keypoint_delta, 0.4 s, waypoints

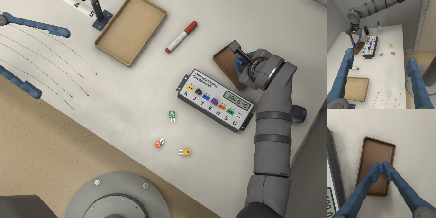R 233 927 369, -10 87 48, 50 -38 78, 6. L -231 631 249, 83 49 -27, -48 36 -80, 124. Camera 963, 0 97 24, 100 0 0

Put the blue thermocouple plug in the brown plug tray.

R500502500487510479514491520 L500500500
